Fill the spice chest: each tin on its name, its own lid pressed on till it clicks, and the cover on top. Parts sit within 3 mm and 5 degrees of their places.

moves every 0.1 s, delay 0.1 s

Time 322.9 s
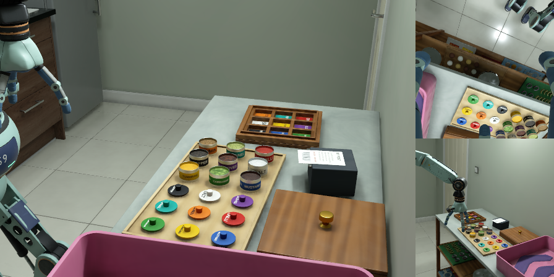C524 R404598501499600501541499591142t500418647i571541647m429541647e358499565

hold
B503502501
B512507505
B524514510
B536520514
B545526517
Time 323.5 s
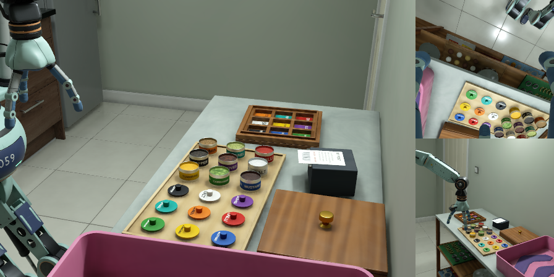C524 R413597503500600501539499592142t500418647i571541647m429541647e363499566

B550530520
B553531521
B552531521
B549529520
B543525518
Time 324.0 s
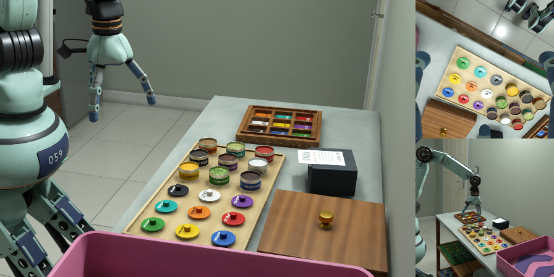C524 R451598513499600501532500595142t500418647i571541647m429541647e395499571

B534520514
B524514510
B513507505
hold
hold
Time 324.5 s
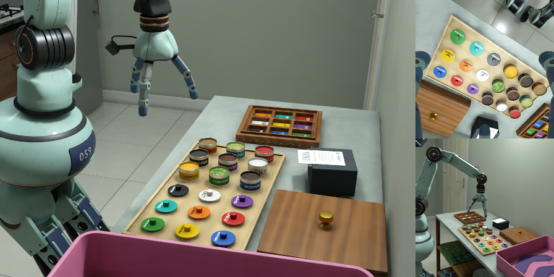C524 R470598519499600501528500596142t500418647i571541647m429541647e415499576

hold
hold
hold
hold
hold
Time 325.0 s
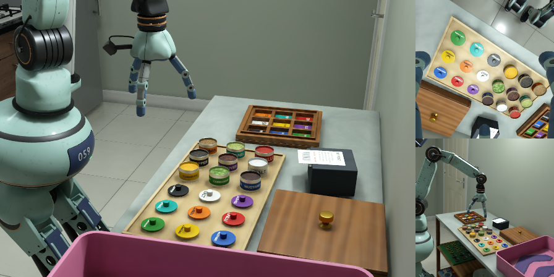C524 R469598519499600501528500596142t500418647i571541647m429541647e414499576

R502501505t500507500i494497500m506497500
R505503510t500512500i490494500m510494500
R508505517t500511500i490494500m510494500
R512506525t500509499i491495499m509495499
R516508533500501500500t500506500i491495500m509495500
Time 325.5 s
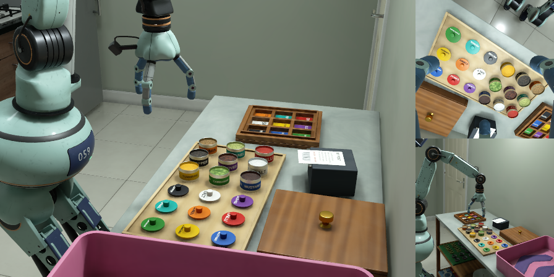C524 R472599524499600500528500596123t500430647i560535647m440535647e415499577

R518511539500502500500t500505500i490495500m510495500
R520512543501504499500t500505500i490494500m510494500
R521512544501505499500t500507500i490494500m510494500
R521511545501506499500t500508500i490494500m510494500
R521512545501506499500t500508500i490494500m510494500
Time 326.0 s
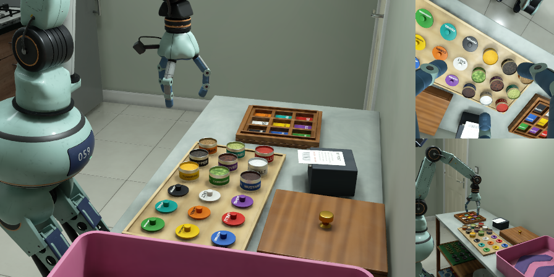C524 R482605546499600500534500594094t500440647i545526647m455526647e416498581

R521512545501506500500t500508500i490494500m510494500
R521512545501505500500t500509500i496497500m504497500
R521512545501505499500t500509500i496498500m504498500
R521512544501506499500t500511500
R522512544501506499500t500507499i488493497m512493497
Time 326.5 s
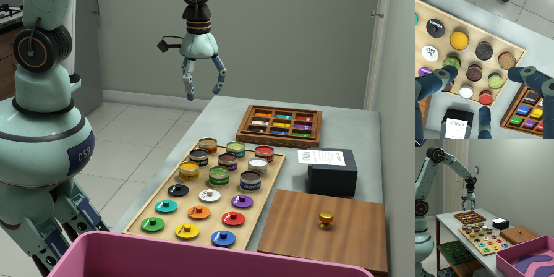C524 R494612570499600500544500590069t500454647i536520647m464520647e422500584

R522512545501506500500t500504500i499499500m501499500
R521512545501506500500t500509498i491495497m509494497
R521512544501506499500t500502500i504503501m496503501
R521512545501506499500
R521512545501506500500t500497501
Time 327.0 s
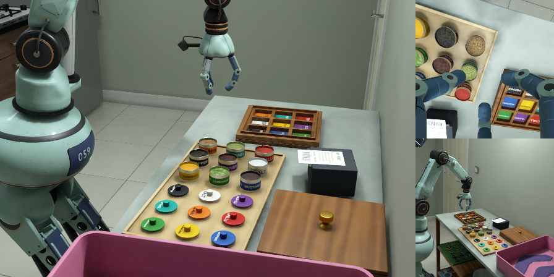C524 R505618594499600500554501584054t500463646i530517646m470517646e433505589

R521512544501505500500
R521512544501505499500
R521512544501506499500i501500500m499500500
R521513544501506499500
R521514545500505500500
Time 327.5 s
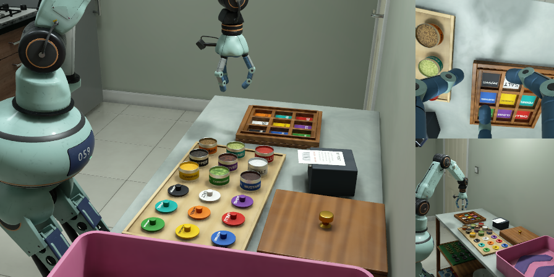C524 R517625618499600500562501578061t500461647i533519647m467519647e446513598

R521516543500505500500
R518525537501505499500
R514533530501504499500
R509535520
R505533510
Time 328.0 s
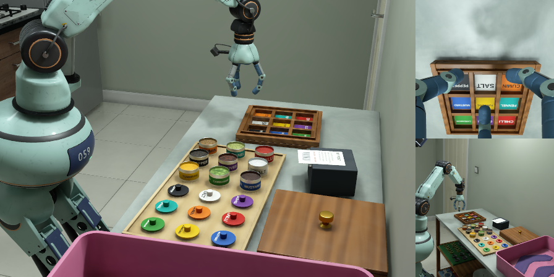C524 R526638638499600499569501573062t500461647i534519647m466519647e458526610

R502527503
R501519500
R500510499
hold
hold
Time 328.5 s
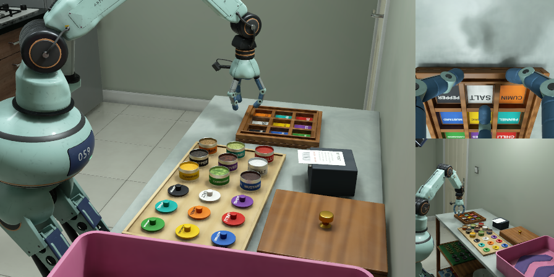C524 R527648640500600500569500573062t500461647i534519647m466519647e463533613

hold
R502505495
R504510491
R503514493
R501516497
R500517500
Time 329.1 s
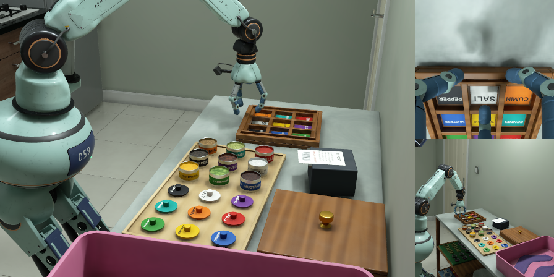C524 R528652637500600500569500573062t500461647i534519647m466519647e465535612

R500517500
R500514500
R501510500t500506500i495497500m505497500
R500507500t500512500i490494500m510494500
R500504500t500511500i490494500m510494500
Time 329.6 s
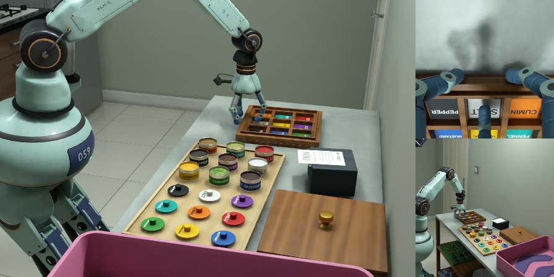C524 R528660637500600500569500573059t500463647i533519647m467519647e468540613

Rt500504499i495497499m505497499
Rt500503500i497498500m503498500
Rt500506499i494497498m506496498
Rt500512497i487493495m513492495
Rt500513495i484492493m516491493
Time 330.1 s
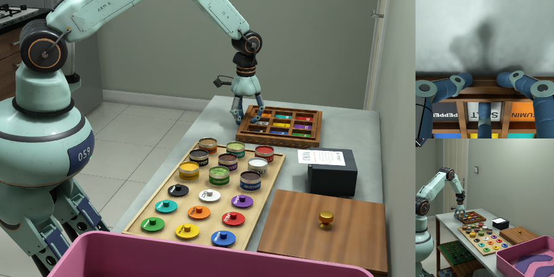C524 R528661637500600500569500573036t500474646i522512646m476513646e468540613

Rt500508496i491496496m511494495
Rt500505498i496500499m510495496
Rt500503499i499503500m508495497
Rt500502499m507496497
R498500500t500501499i500504501m506497498
R493500501i500504501m505497498
R487500501500500500500m506496498
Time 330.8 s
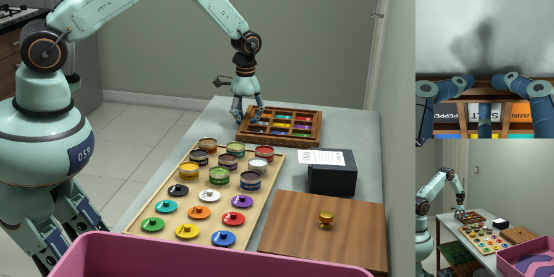C524 R528661637500600500569500572032t500477645i518508644m475515646e468540613

R481500502t500504499i496499499m511493496
R475500502t500507497i491496496m516490493
R471500502t500507497
R469500502t500502499i496500498m512493495
R470500503t500499501i501504501m509495497
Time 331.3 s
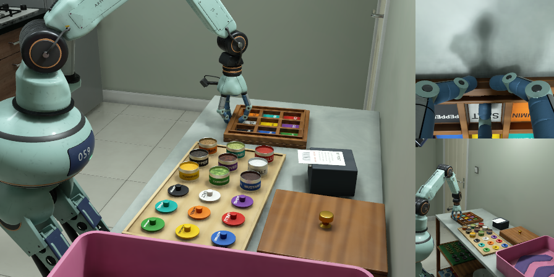C524 R516661638500600500569500572028t500480644i516506643m475515646e464534613

R474500502t500498502i502506502m507495498
R479500502t500497501i502506502m506495498
R485500501m505495498
R490501501i501502500m505496498
R495501500t500501500i499500500m507495498
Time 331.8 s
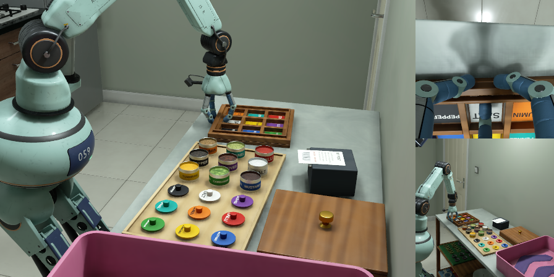C524 R505661639500600500569500573034t500477645i520511645m475515647e459529614

Rt500504499i495498498m511493496
R499500500t500508497i490495495m516490493
Rt500506498i491496496m514491494
Rt500502499i496499498m510494496
Rt500499500i501502501m503498499
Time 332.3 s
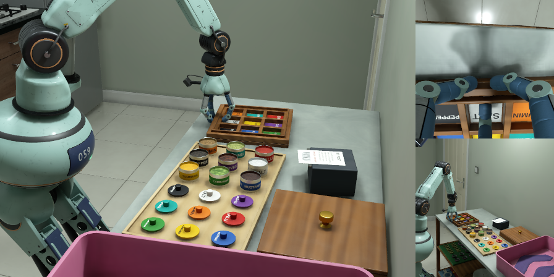C524 R505661639500600500569500573028t500480644i516507643m475515646e459528614

R499499500t500497501i503503502m499501500
Rt500495501i505504502m498501500
R500499500t500494501i506505501m496502500
R500496500t500486501i513508501m490505499
R501491500t500487501i512508501
R501486499t500490501i509506502m496501500
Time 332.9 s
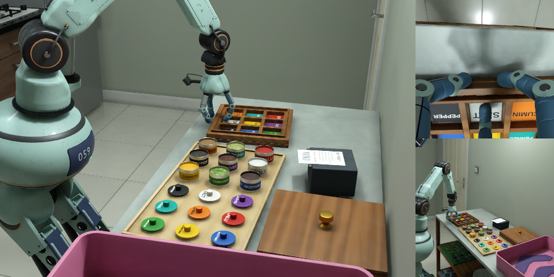C524 R504659639500600500569500572050t500469646i527514645m468519646e458528614

R501481498500499500500
R503475494500495500500i502502501
R506472489500490500500t500499500
R510475481500485500500t500499500i501501500
R513481475500482500500
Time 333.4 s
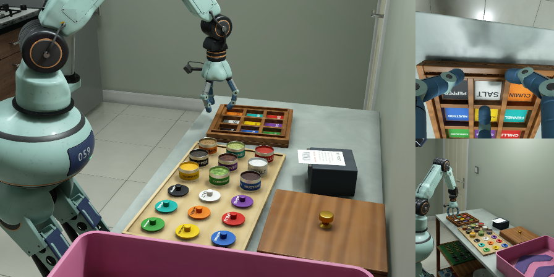C524 R506647636500600500561500579061t500462646i533519647m466520647e453521610

R515489471499481500500
R516495469499481500500
R516499467500481500500
R516500467500481500500
R516500468499482500500
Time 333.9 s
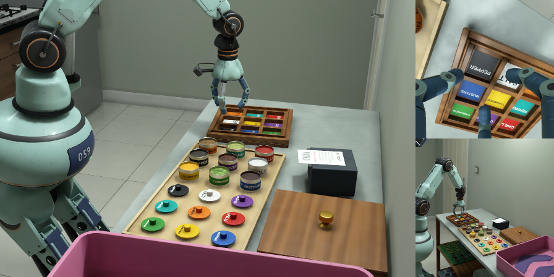C524 R514643619500600501529499596062t500461646i534519647m466520647e453520602

R517500468499482500500
R517500468499481500500
R516500468499481499500
R516500468499481499500
R516500468500482500500
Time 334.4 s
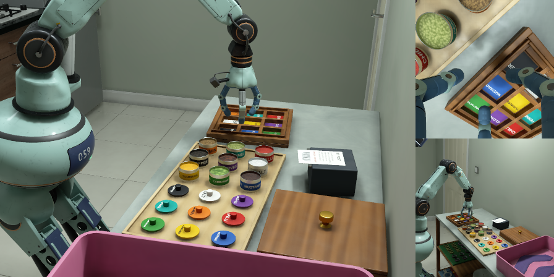C524 R523643602500600500494500600062t500461646i534519647m466520647e457523594

R517500468500482500500
R517501468499481499500
R516500468499482499500
R516501469499484500500
R514502472500490500500
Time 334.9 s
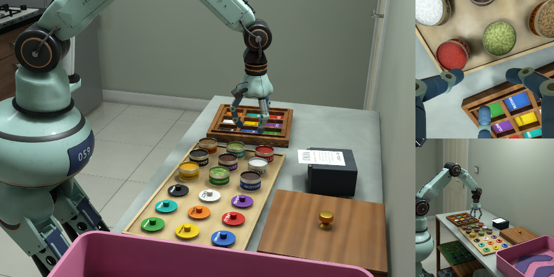C524 R532643584500600500461500592062t500461646i534519647m466519647e462528587

R511503477
R508503484
R505505490
R503503495
hold
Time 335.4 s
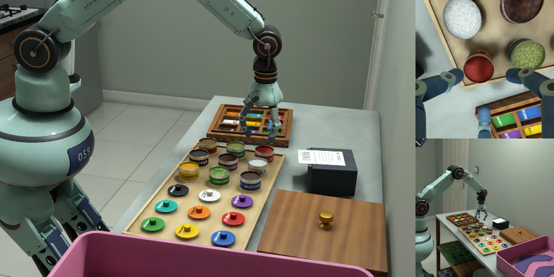C524 R536645575500600501456499590062t500461646i534519647m466519647e465533582

R500500500
hold
R500501500
R501505496
R501509493
R501513495
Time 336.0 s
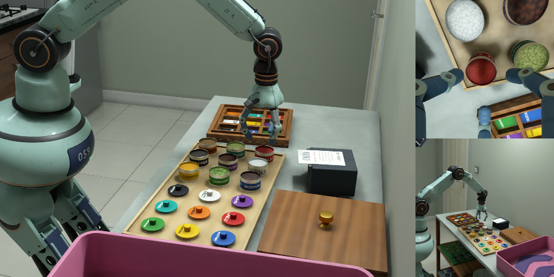C524 R537647574500600501456499590062t500461646i534519647m466519647e466533581

R500515499
R500516500
R500516500
R500513500
R500509500t500506500i495497500m505497500
